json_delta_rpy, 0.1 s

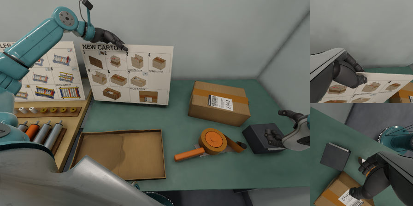R 502 -206 237, 83 17 -53, -52 -11 -85, 50, tips 15 14 124, 21 79 125, 4 79 125. L 566 405 309, 24 -83 -50, -81 -45 37, 0, tips 11 -40 124, 17 -51 125, 2 -53 125. Base. Head 28 50. Camera 145 36 575, 57 30 -77, 47 -88 0

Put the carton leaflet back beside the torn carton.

{"left": {"position": {"x": -4.0, "y": -14.3, "z": 0.2}, "rotation": {"roll": -0.6, "pitch": 0.1, "yaw": -1.1}}}
